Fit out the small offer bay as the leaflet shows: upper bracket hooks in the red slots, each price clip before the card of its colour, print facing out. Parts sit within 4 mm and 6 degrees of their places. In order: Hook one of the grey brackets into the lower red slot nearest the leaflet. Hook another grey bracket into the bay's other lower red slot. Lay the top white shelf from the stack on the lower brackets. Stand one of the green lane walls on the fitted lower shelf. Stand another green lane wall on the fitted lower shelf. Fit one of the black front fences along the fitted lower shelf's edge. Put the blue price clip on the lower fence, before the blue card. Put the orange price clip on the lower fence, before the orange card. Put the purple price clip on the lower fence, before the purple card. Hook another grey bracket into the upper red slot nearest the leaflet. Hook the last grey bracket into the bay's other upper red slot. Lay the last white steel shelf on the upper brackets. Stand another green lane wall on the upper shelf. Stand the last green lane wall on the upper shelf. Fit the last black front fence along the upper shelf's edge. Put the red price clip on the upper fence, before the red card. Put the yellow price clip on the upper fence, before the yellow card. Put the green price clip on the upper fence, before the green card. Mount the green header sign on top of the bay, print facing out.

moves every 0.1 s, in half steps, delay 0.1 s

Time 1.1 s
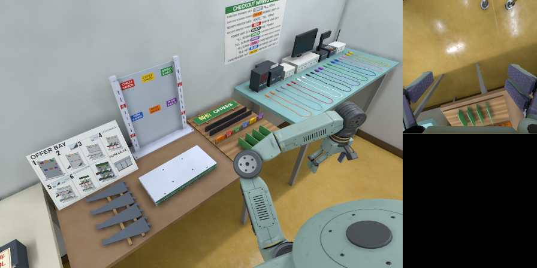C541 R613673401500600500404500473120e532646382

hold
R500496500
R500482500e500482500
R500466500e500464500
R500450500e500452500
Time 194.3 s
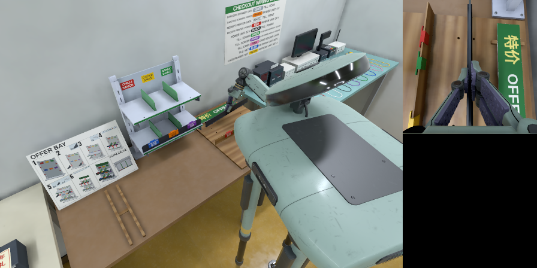C541 R533709554457587475438492578003e599677491

R505400416532488494500e573458455
R500398416529488494500e553454462
R489406420522490496500e533454473
R477408420515494498500
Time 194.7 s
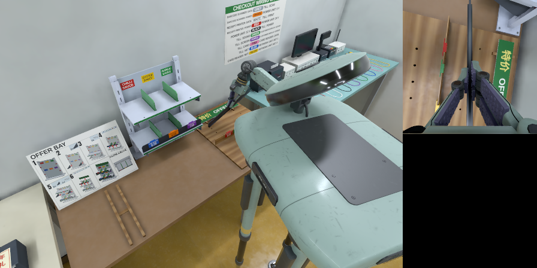C541 R535689538463593494432478570003e614669482

R463414421
R450422421497500503500
R436430424488504505500
R425434428481506507500
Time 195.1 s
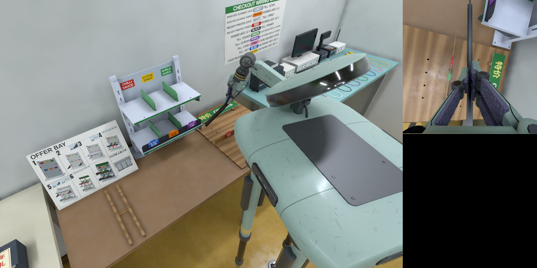C541 R528671521464593499430474567003e616659480

R413440430472510510500
R403444432465512512500
R396448431461514513500
R393450431461514513500
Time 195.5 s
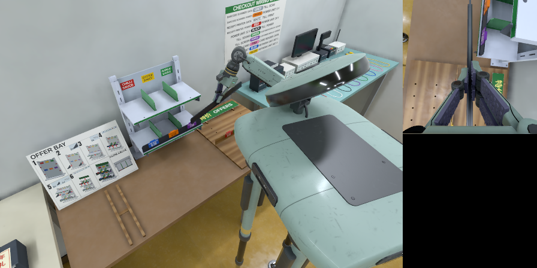C541 R511659507459590486436483575003e607652484

R390448437465512512500
R389448444472510510500
R386450454481506507500e409476526
R382450461489502503500
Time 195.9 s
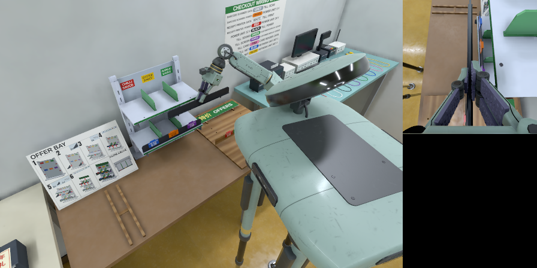C541 R489649493451581469444498583003e592647490

R378450471499498499500
R381454477505496497500
R397466483507496498500
R423486490508496500500
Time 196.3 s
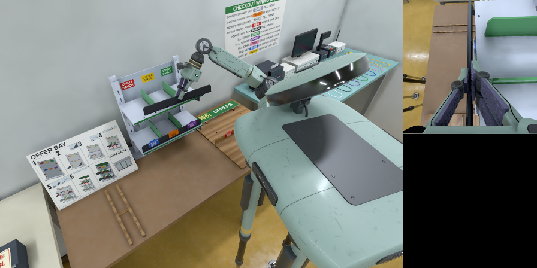C541 R465638487452581465443501582003e569638492

R453512498
R477530501
R493528502
hold
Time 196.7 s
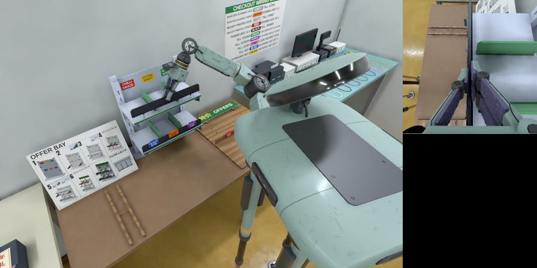C541 R453639485453582467441499581003e558636491

hold
hold
hold
R500502503500500497500
R499506501
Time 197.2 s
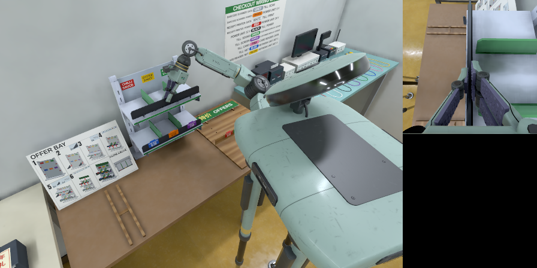C541 R453641485453582467441498581003e559636492

R499510501
R499512501
R501510501
R500512500
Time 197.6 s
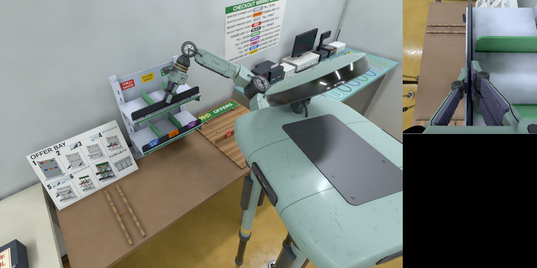C541 R453643485454582467441499581003e559637492

R500512500
R500510500
hold
R500502500
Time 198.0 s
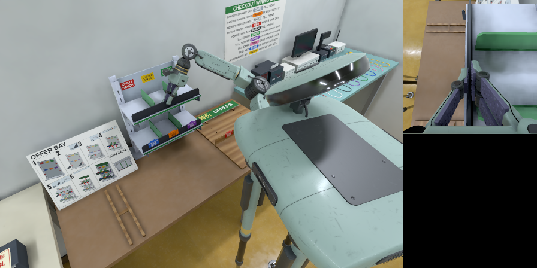C541 R453645485454582467441499581003e559638492

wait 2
R500500500500500500518
hold
R500498500
R499492499
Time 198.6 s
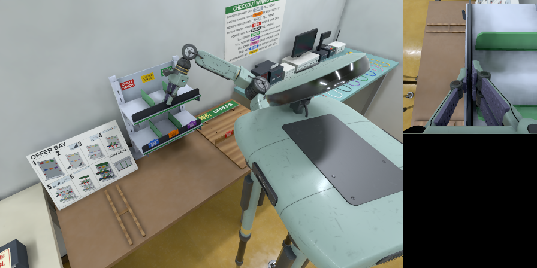C541 R453645486454582467441499581010e560638492

R499464499
R507438498500502500503
R542434489502506507500e529484494
R578454482503510511500e586504500
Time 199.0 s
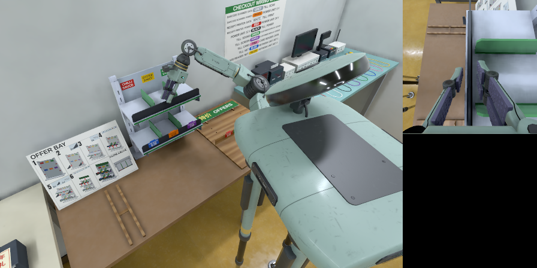C541 R453639485453582467442499581027e558635491

R603490485505514515500
R604524492505514512500
R595566508504514504500
R581594524505514497500
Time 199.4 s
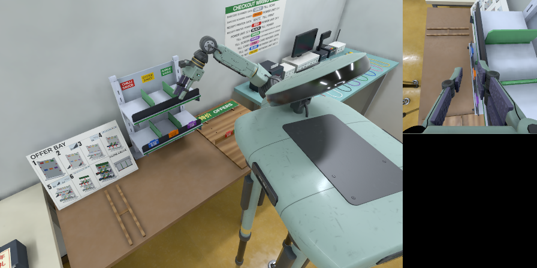C541 R471635482444579475450491586027e580639491

R571612534504516493500
R567614536504514493500
R569614537505512491500
R572616540505512491500
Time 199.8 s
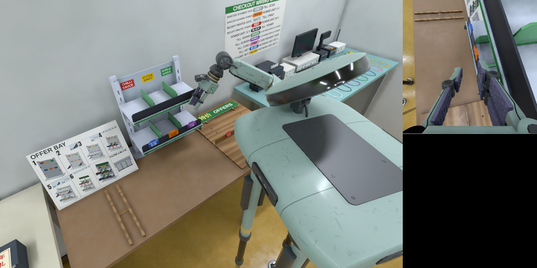C541 R486655488443581484459489591027e599651488

R573610541504508493500
R572608543501504493500
R573606547500498492500
R575604548498494493500
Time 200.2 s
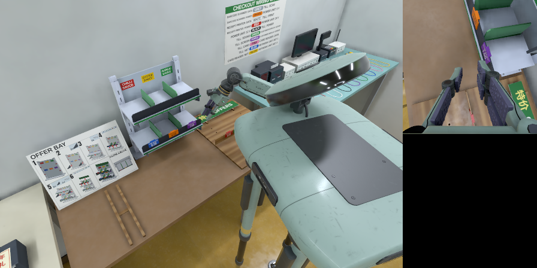C541 R501678497446584490464488593027e613665483

R579600552495488493500
R579598555493484493500
R578592557493478493500
R577586555491476495500
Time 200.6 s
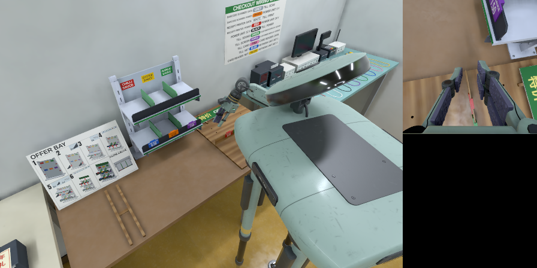C541 R517699507451585483457493590027e621680477

R566570549491476495500
R550554537493482496500
R525528520497490497500
hold
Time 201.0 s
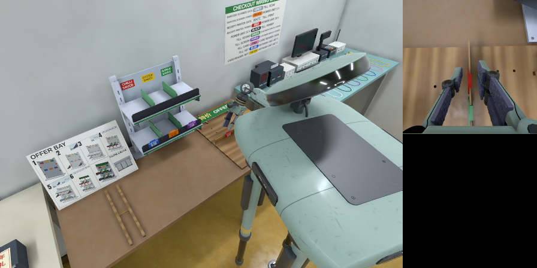C541 R530714517456585470443500582027e621687476

hold
R500498500
R500504500500500500494
R499524501
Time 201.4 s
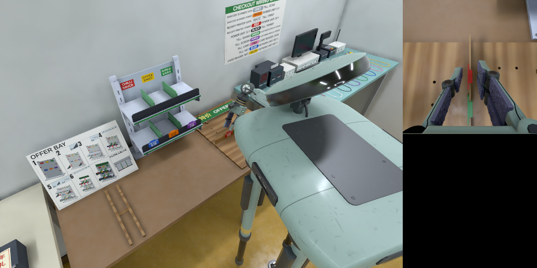C541 R531715518457585469442500581027e620687476

R497548503
R499560501
R500558500
R500534500
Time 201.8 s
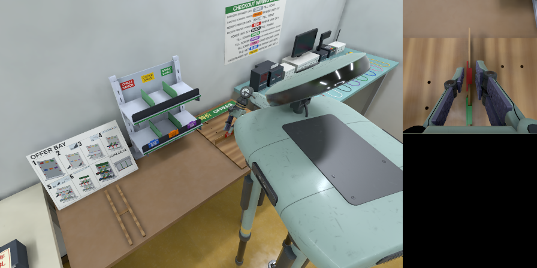C541 R531723518457585469442500581021e620692476

hold
hold
R499500499501498499479
hold
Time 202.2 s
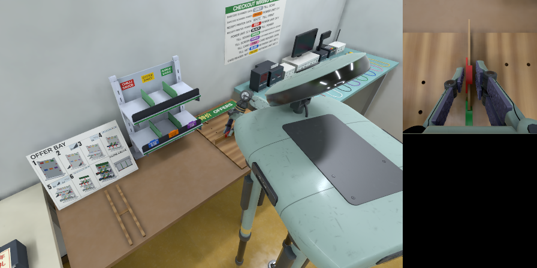C541 R531728518457585469442500581021e620694475

R500500500500500500500
hold
hold
hold
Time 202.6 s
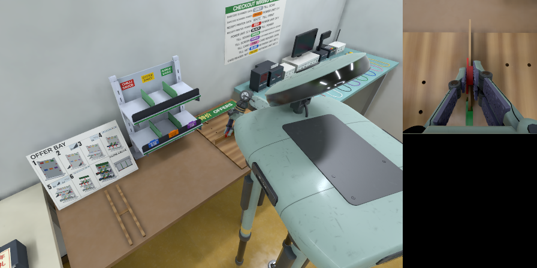C541 R531728518457585469441500581010e620694475

hold
hold
R499474501
R497450500
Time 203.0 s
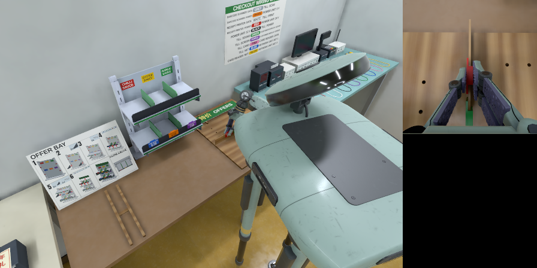C541 R531728518458585469441500581010e620694475

R488432495
R476430484
R453422469
R432416453501502501500
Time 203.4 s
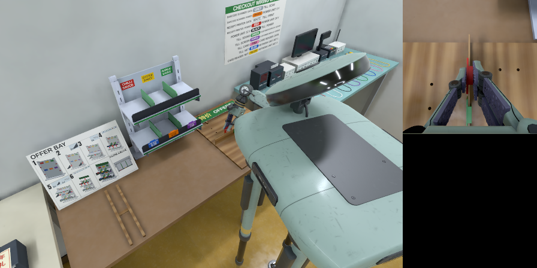C541 R529716517457585469441500581010e619688477

R418408445
R419410443501502501500
R419408443
R419408443
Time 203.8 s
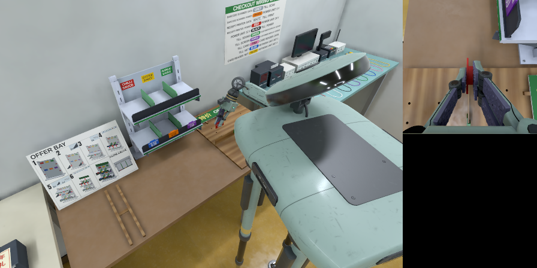C541 R514698507457586471442499582010e614678483

R421408445500500500500
R422408443
R422408443500502500500
R423408442500502500500
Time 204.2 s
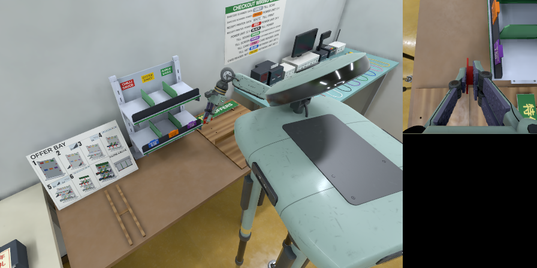C541 R498679495458586472443499582010e603664489

R422406440
R426406442500500497500
R425404440e419414497
R425408443500500497500
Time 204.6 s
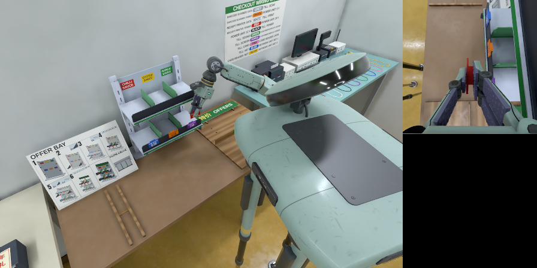C541 R482660483459587472443499582010e587648492

R421414448e401448497
R413420454e389462497
R403434464499500501500e378482498
R392444473497500503500e372484490
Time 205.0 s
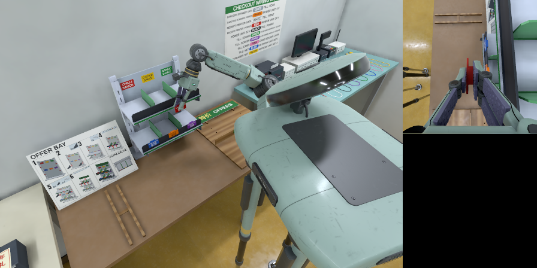C541 R466642472460587472443500582010e567635491

R380460484499500504500
R374472494500500506500
R382482499500500508500
R402494501
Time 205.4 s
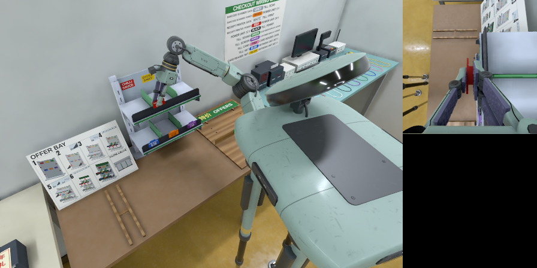C541 R442632468460587470442501582010e541631486

R436514502500500506500
R470532503
R493528505
R499512504
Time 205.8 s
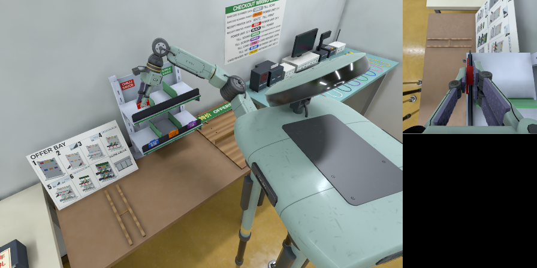C541 R428634467457585470442499581010e530631482

hold
hold
hold
hold
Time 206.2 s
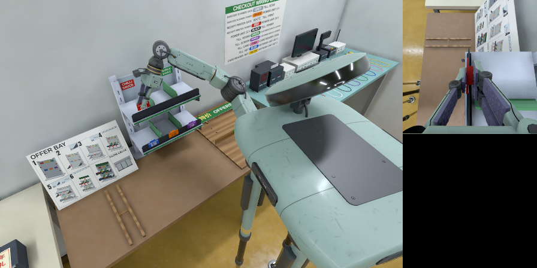C541 R428635468457585470442499581010e530632483

R500502500
hold
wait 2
R501502501
R504506498500498500500
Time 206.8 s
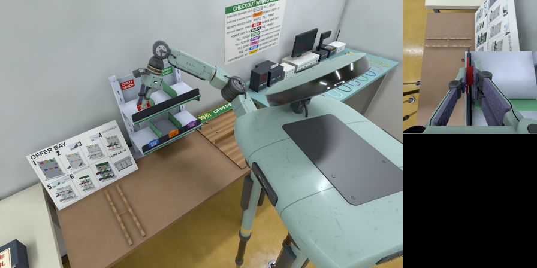C541 R428636468457585470442499581010e530632483

R504510498
R503508497
R500508500
R499508501
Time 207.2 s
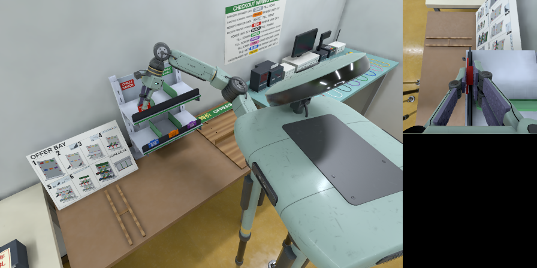C541 R428637467457585470441499581010e531633484

R497512503
R499512501
R500512500
R501512501
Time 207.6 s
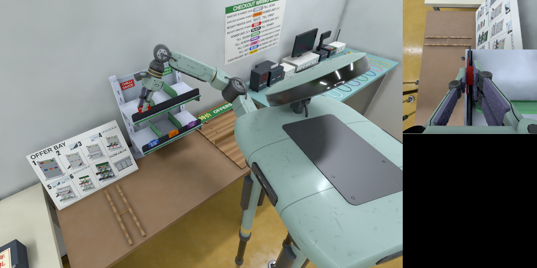C541 R428640468457585470441499581010e532634485

R500514500
R500512500
R500512500
R500512500
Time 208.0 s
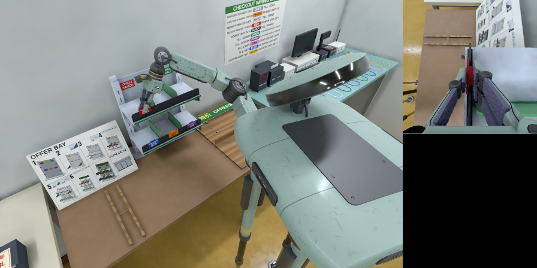C541 R428642468457585470441499581010e532635486

R500512500
R500510500
R500506500
hold
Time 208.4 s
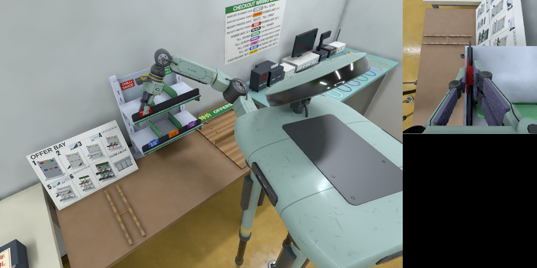C541 R428644468457585470441499581010e533637487

R500504500
hold
R500504500500500500517
R500502500
hold
R500496500
